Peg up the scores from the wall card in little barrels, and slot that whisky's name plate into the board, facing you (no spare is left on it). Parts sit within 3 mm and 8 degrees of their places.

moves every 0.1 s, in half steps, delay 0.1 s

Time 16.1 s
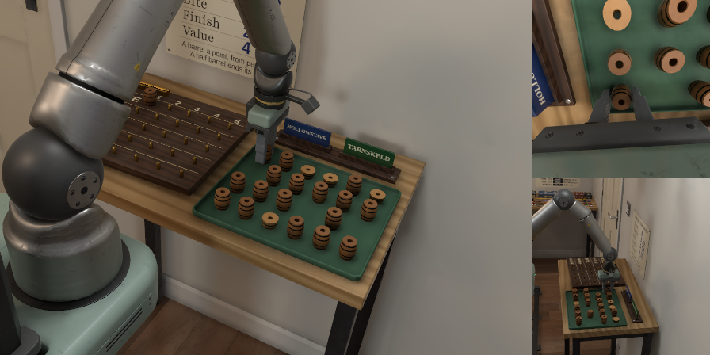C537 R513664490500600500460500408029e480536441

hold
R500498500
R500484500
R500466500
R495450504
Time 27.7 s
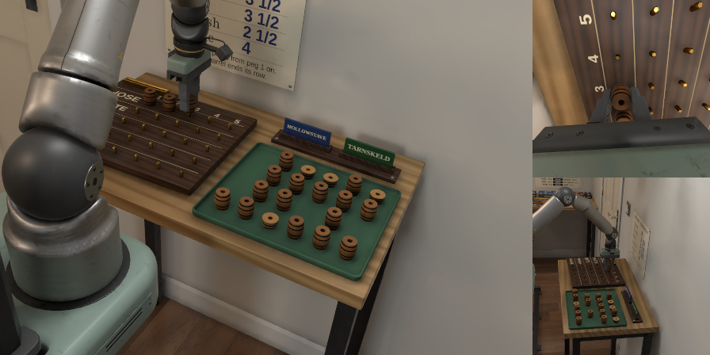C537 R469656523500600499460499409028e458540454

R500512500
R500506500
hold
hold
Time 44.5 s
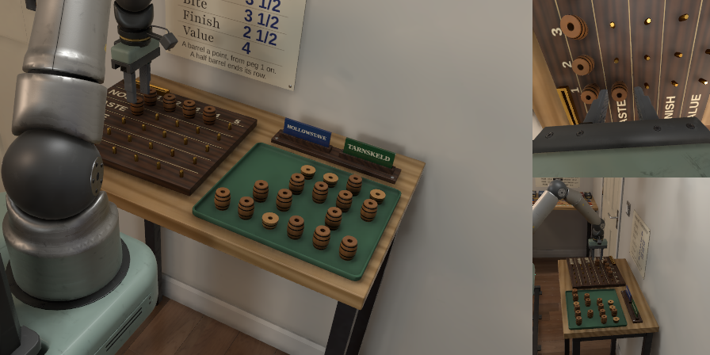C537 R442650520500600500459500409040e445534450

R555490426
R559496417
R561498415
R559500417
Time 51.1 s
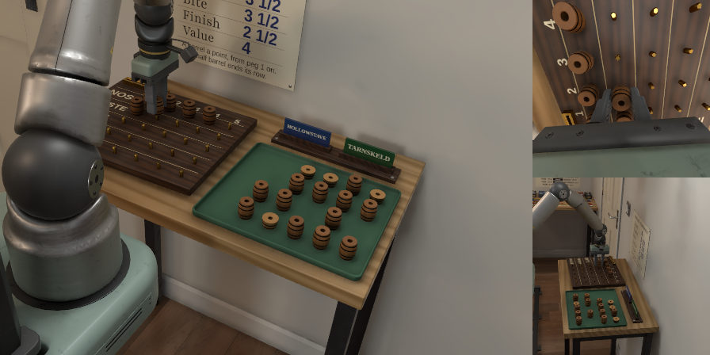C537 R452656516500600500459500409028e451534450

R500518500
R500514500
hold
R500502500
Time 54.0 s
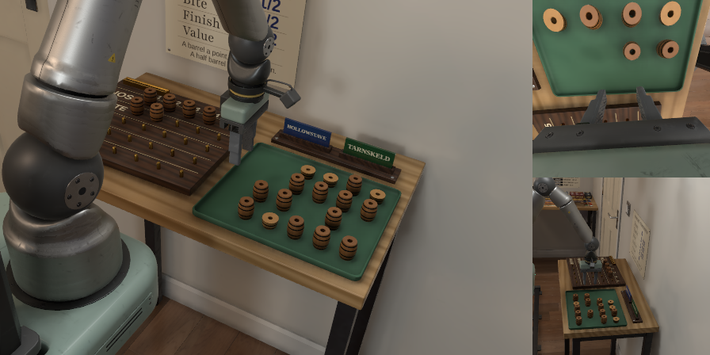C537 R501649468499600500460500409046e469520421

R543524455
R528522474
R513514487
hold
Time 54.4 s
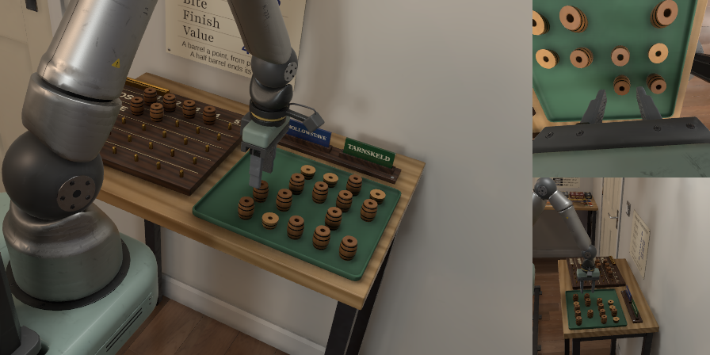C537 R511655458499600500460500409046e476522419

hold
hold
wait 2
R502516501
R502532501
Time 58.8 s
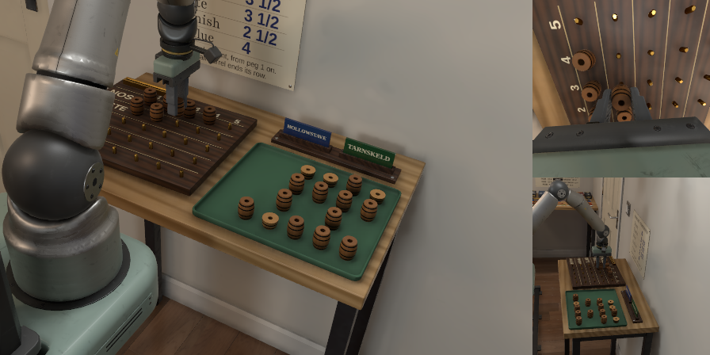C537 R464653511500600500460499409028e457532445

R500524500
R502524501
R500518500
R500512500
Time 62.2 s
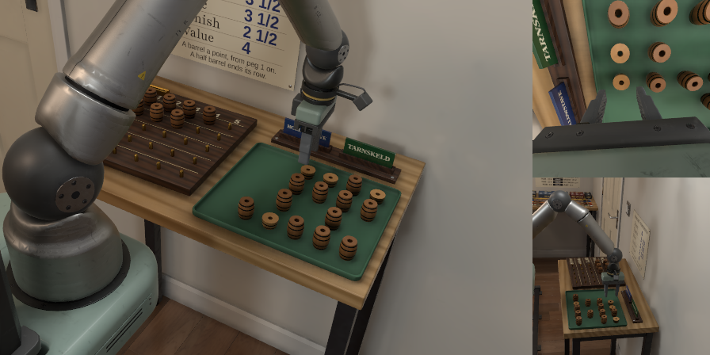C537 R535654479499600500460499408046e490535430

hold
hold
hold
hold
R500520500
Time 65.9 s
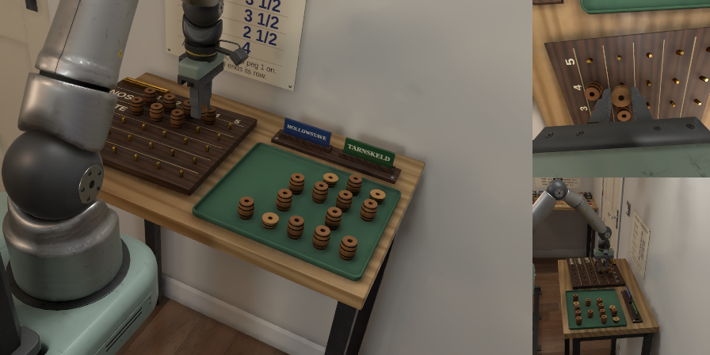C537 R477649506500600500460500408028e462529441

hold
hold
R500516500
R500532500
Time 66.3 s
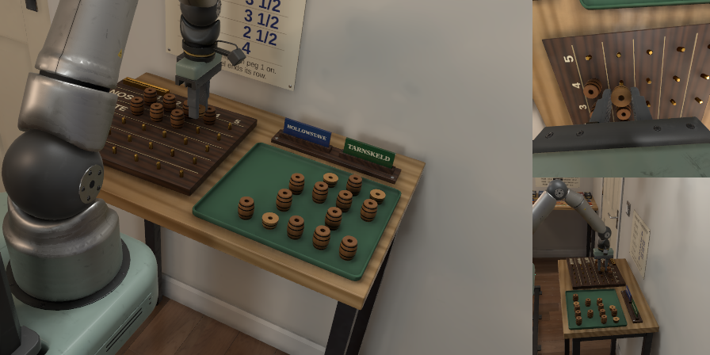C537 R476650506500600500460500408028e462529441

R500536500
R501530498
R501524498
R500522500
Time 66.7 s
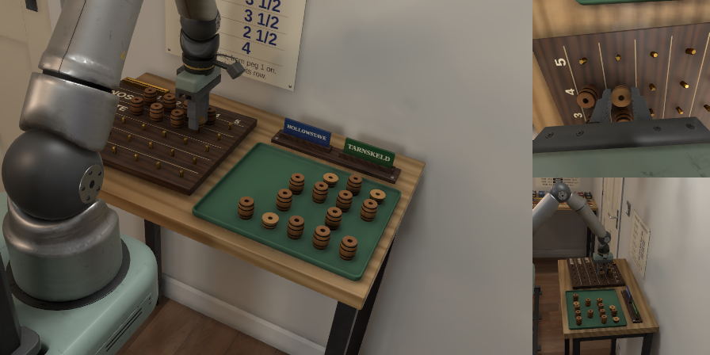C537 R476656506500600500460500408028e463532445

R500518500
R500514500
hold
R500502500
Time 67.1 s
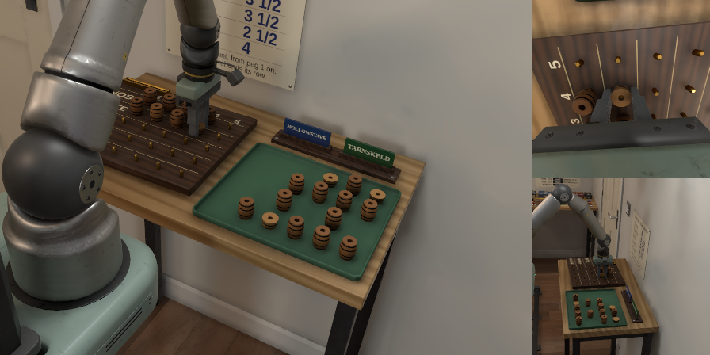C537 R476661506500600500460500408028e464534447

hold
hold
R500500500500500500511
hold
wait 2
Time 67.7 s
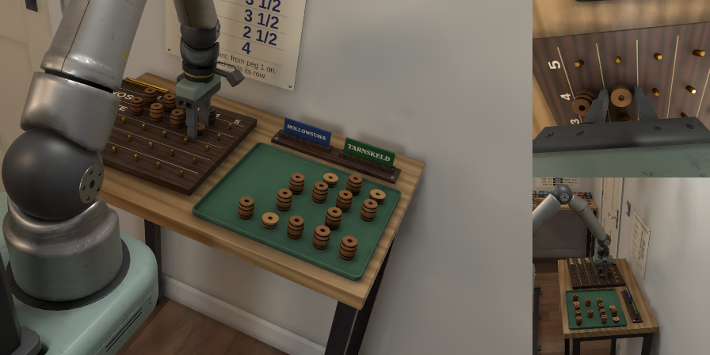C537 R476661506500600500460500408039e464534447

R500492500
R500478500
R501462498
R502450497
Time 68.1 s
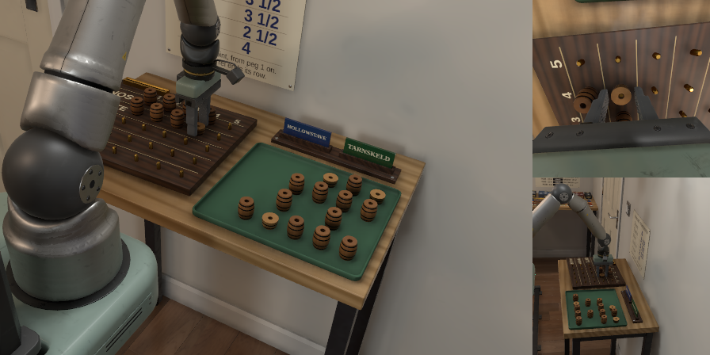C537 R476659506500600500460500408039e463533446

R509452479500500500506e490472464
R520468452e495470458
R532482429
R541490415
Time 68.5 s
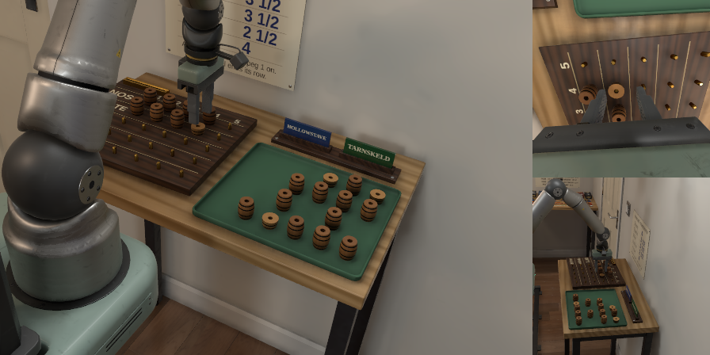C537 R478650502500600500460500408045e462527438

R542496406
R542500404
R544500405
R545500406
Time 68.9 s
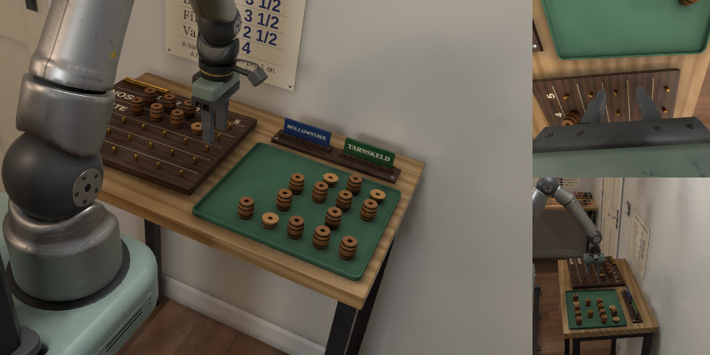C537 R488648480500600500460500408045e464521426

R544502405
R542508406
R540514409
R538520418
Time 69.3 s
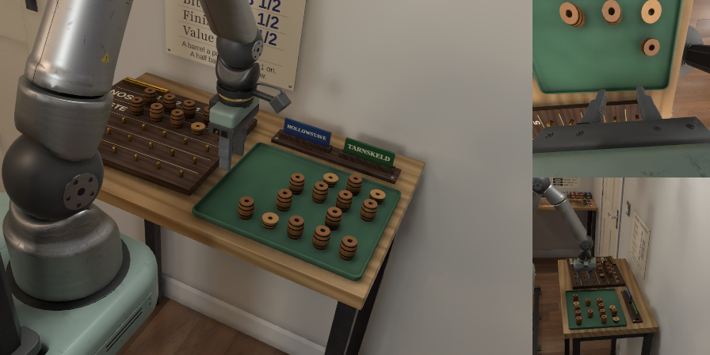C537 R496648462500600500460500408045e467517415

R530524435
R520526455
R511518476
R505508491
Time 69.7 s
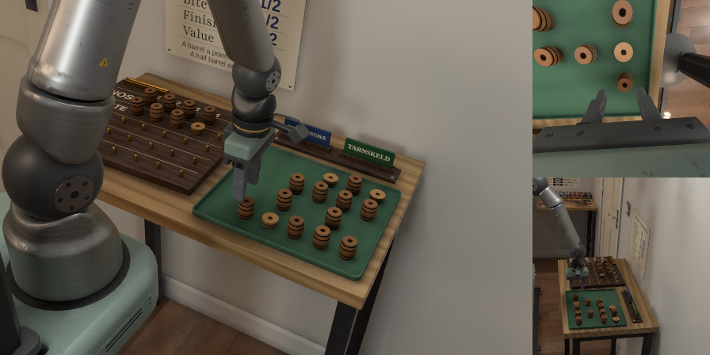C537 R504653446500600500460500408045e471518412

hold
hold
hold
hold
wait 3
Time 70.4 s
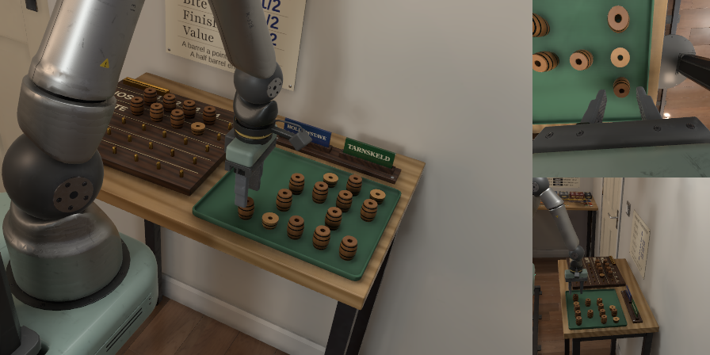C537 R505655444500600500460500408045e472518412

R499516502
R499534502
R500538500
R501532498
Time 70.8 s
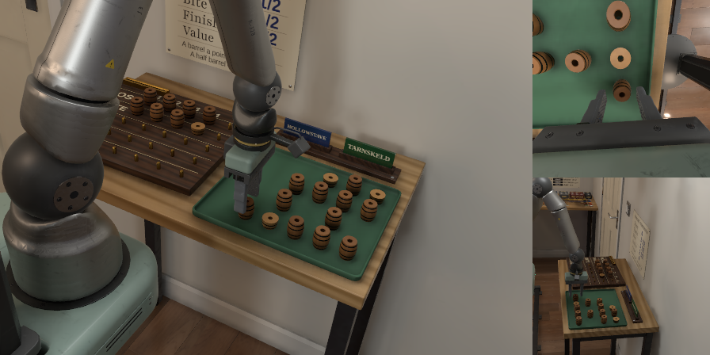C537 R505659444500600500460500408045e475520414

R500522500
R500512500
R500504500
hold
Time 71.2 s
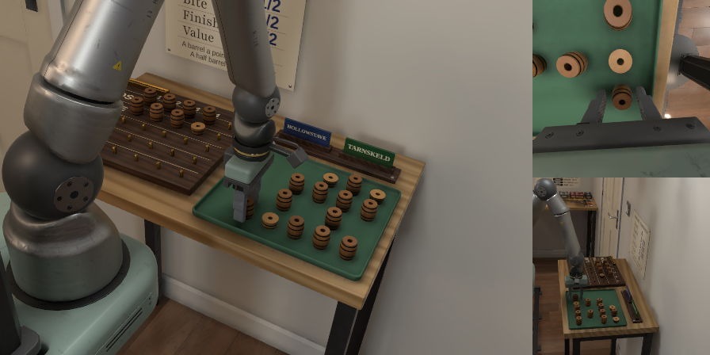C537 R505663444500600500460500408045e478522418

hold
R500500500500500500460
R500500500500500500460
R500500500500500500460
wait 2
R500500500500500500460
R500500500500500500490
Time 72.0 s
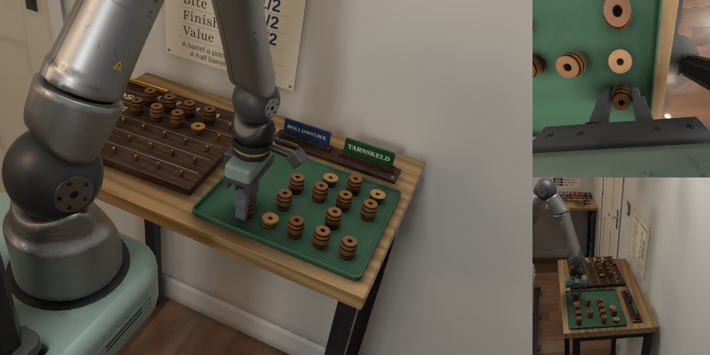C537 R505664444500600500460500408028e478522418

R500500500500500500490
R500498500500500500490
R500484500
R499468502
R496450505
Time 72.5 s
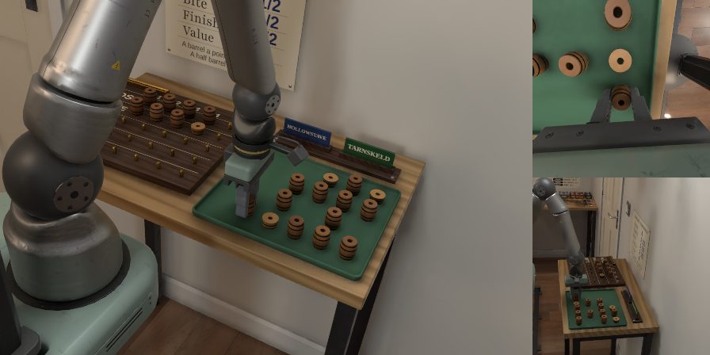C537 R505662444500600500460500408028e477522417

R490440510
R471440528
R450450548
R432466564
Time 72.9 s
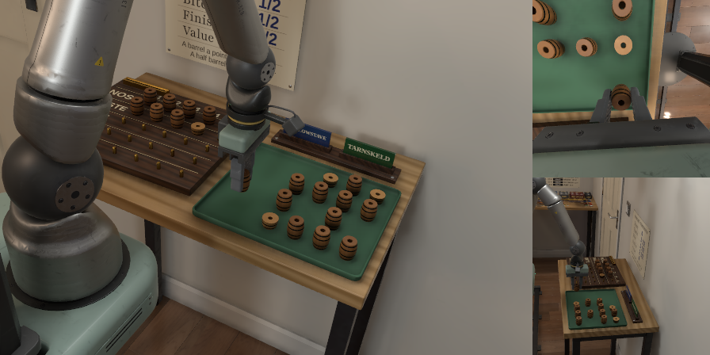C537 R500649449500600500460500408028e468516410

R425482571
R423492577
R421498578
R421502575
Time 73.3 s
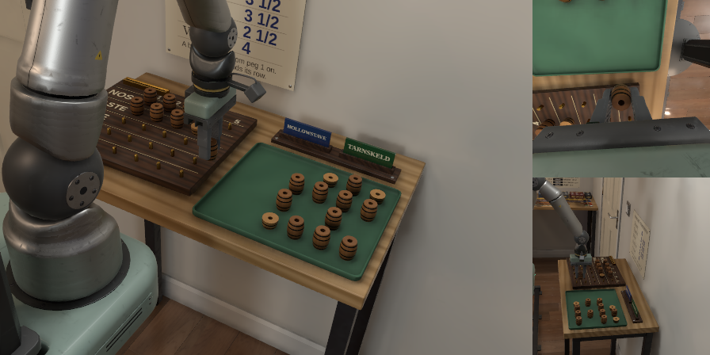C537 R484645464500600500460500408028e460515413

R422500574
R422500574e477512543
R421500575e474514546
R421500575
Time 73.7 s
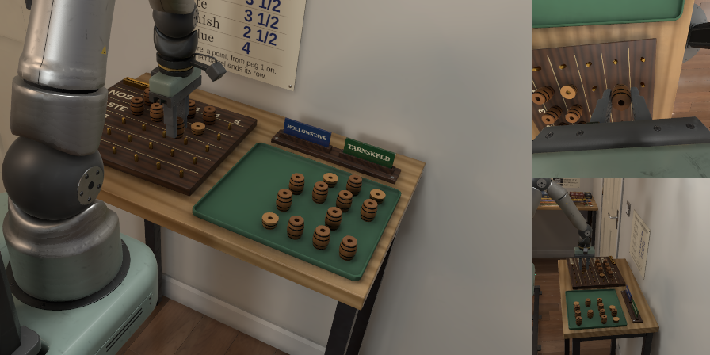C537 R468645479500600500460500408028e456517422

R421500575
R421502575
R422506574
R430510567
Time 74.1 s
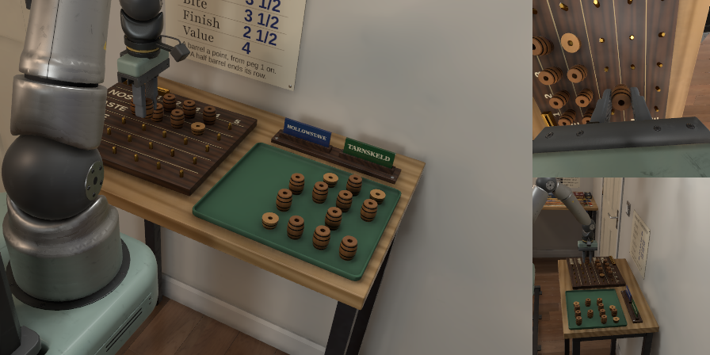C537 R448645497500600500460500408028e451522432

R439512559
R454512543
R471510528
R487504513
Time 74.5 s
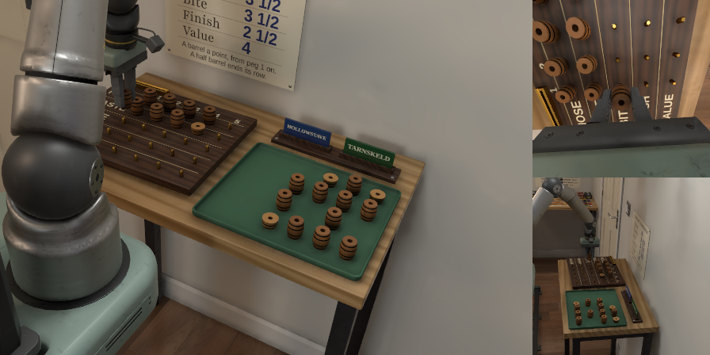C537 R436648509500600500460500408028e446528442

hold
R500500500
hold
R500504500
R500516500
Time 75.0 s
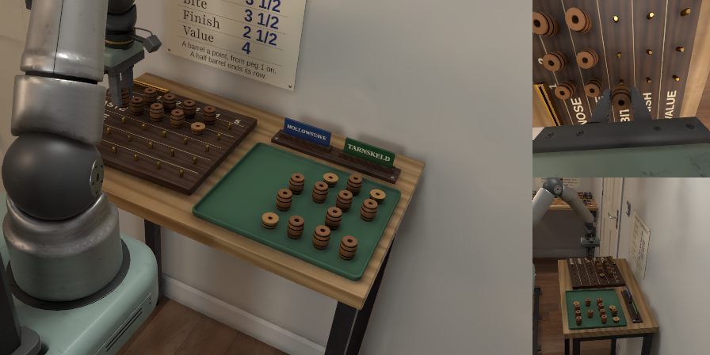C537 R435648510500600500460500408028e445529444

R500530500
R500532500
R500528500
R501526498
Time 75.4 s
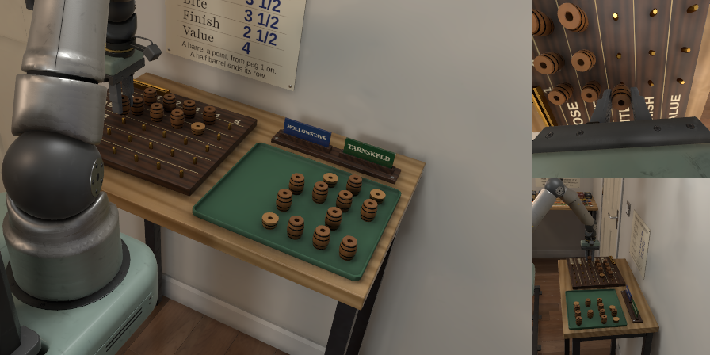C537 R435653510500600500460500408028e445531446

R500522500
R500518500
R500514500
R500506500
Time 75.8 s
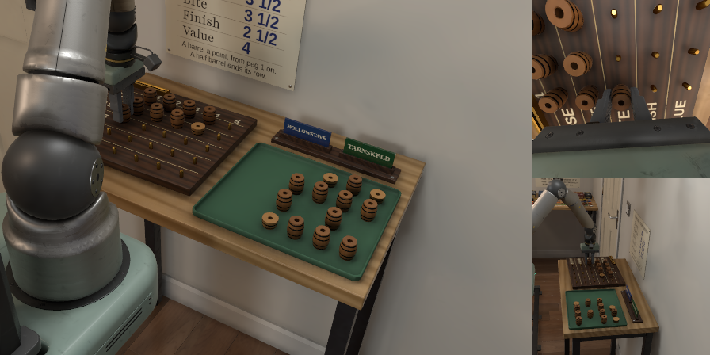C537 R435658510500600500460500408028e445533449

R500502500
hold
hold
R500500500500500500512
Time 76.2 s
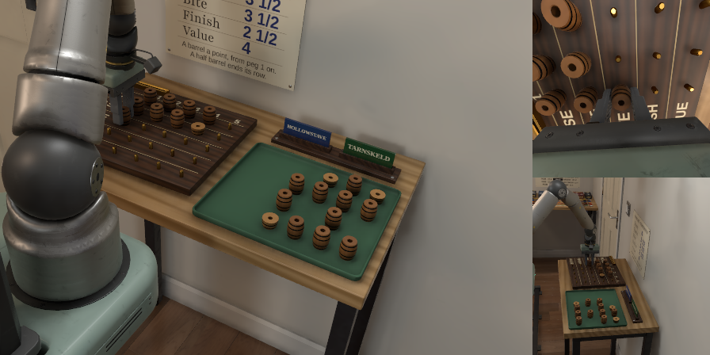C537 R435659510500600500460500408028e445534450

hold
R500498500
R500486500
R500474500
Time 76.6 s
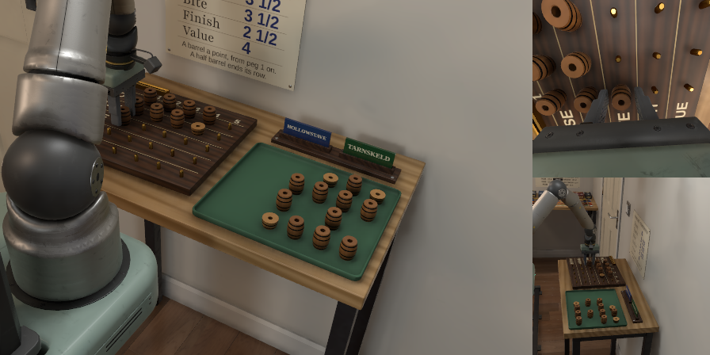C537 R435659510500600500460500408040e445534450

R504462498
R511456496500500500506
R532462485
R558476471
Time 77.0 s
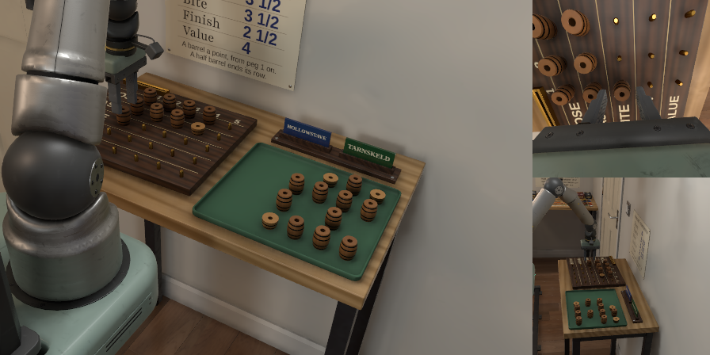C537 R437650509500600500460500408046e446530445

R581488461
R592494457
R596498455
R597500454
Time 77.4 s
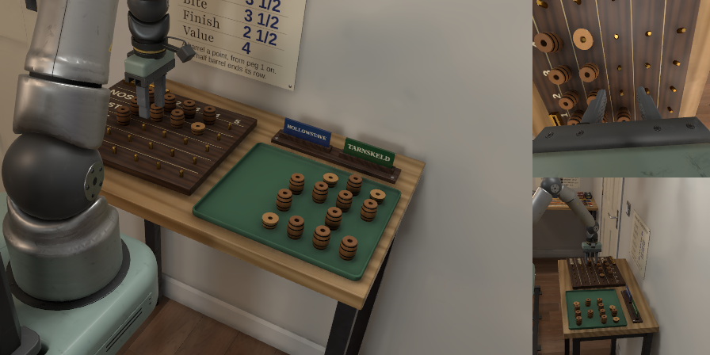C537 R452648502500600500460500408046e453525438

R595500452e529490472
R594500454
R594500457
R596500455
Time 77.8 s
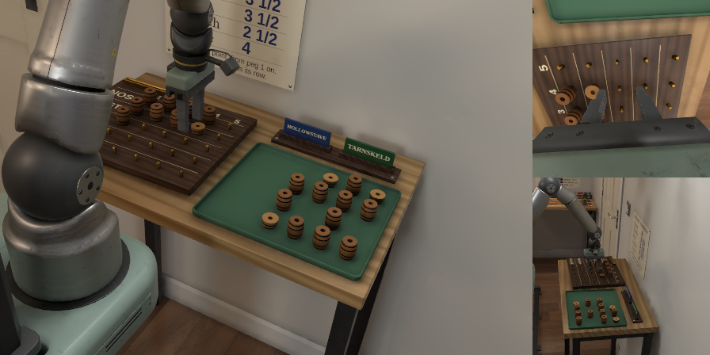C537 R476648490500600500460500408046e461523431

R595500452
R594500454
R596500455
R596502455
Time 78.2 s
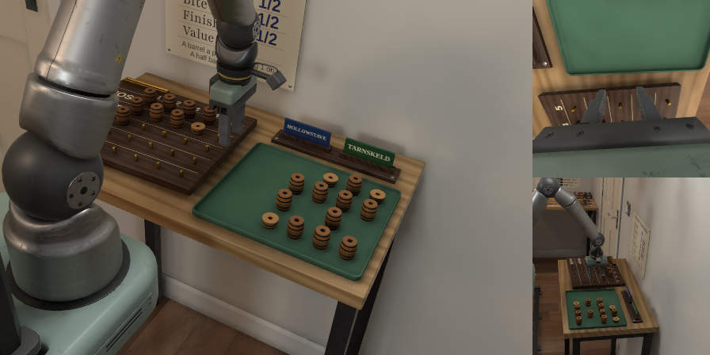C537 R497648480500600500460500408046e469522426

R594506454
R593510456
R588518459
R577524463
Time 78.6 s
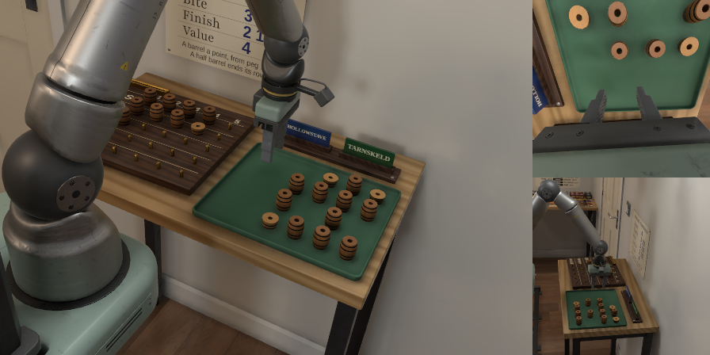C537 R516649472500600500460500408046e479524422

R555524475
R533522483
R516514492
hold
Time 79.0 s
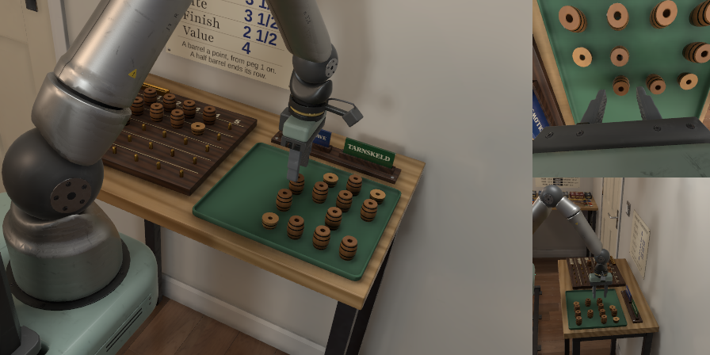C537 R529655465500600500460500408046e487528422

hold
hold
R499516502
R499532502
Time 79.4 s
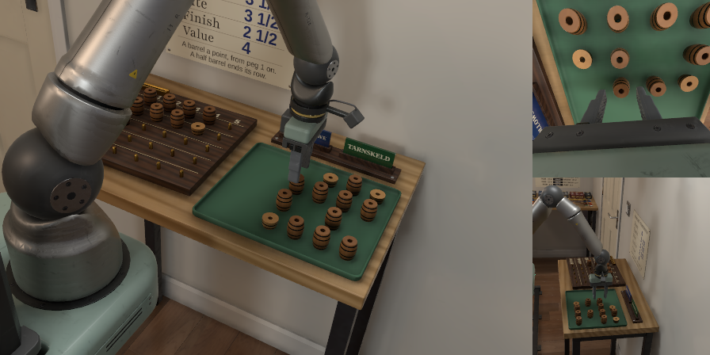C537 R529655465500600500460500408046e487529422

R500538500
R500532500
R500522500
R500512500
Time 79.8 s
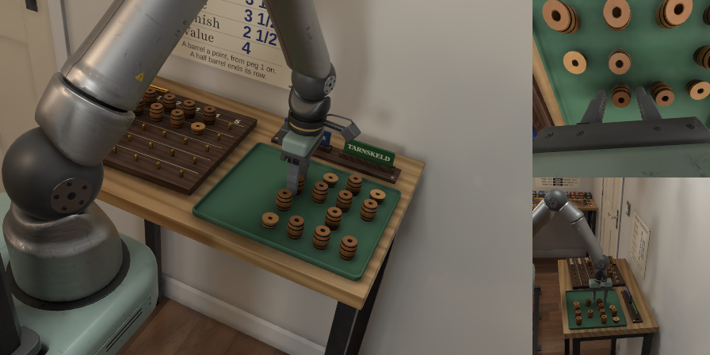C537 R529662465500600500460500408046e491532425

hold
R500502500
hold
hold
R500500500500500500460
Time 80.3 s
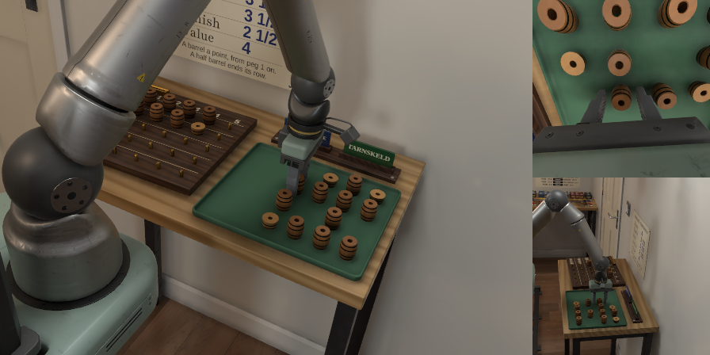C537 R529664465500600500460500408046e492533425

R500500500500500500460
R500500500500500500463
hold
R500496500
R500484500
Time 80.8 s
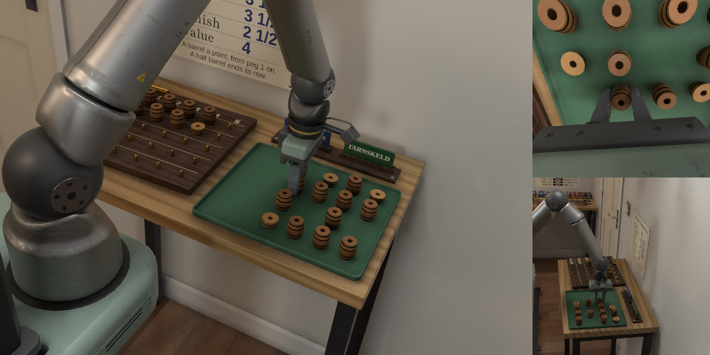C537 R529664465500600500460500408028e492533425

R499468502
R493450502
R485440506
R465440516
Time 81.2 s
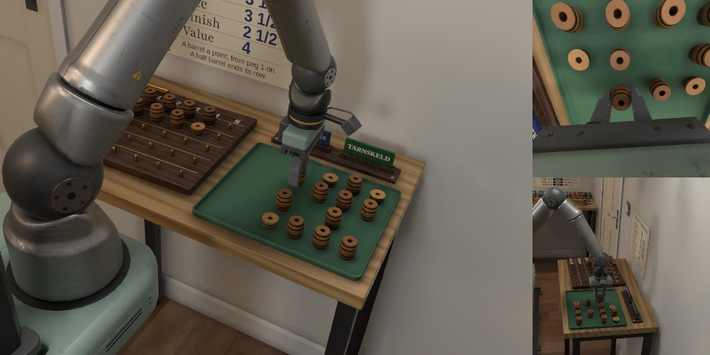C537 R528657466500600500460500408028e488529423

R442448529e447470497
R422466538e447478507
R411482542
R409492546
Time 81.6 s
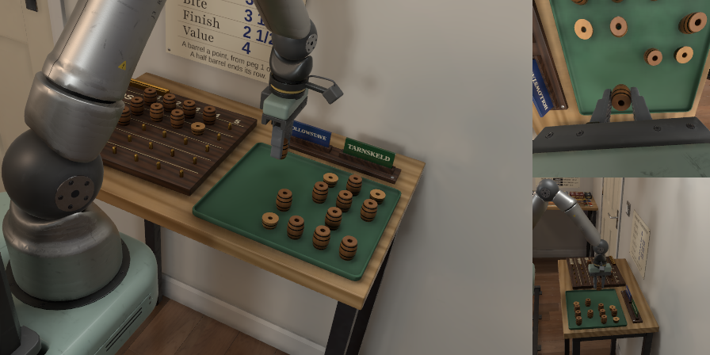C537 R517646471500600500460500408028e477523421

R406498546
R408500547
R407500544
R407500544
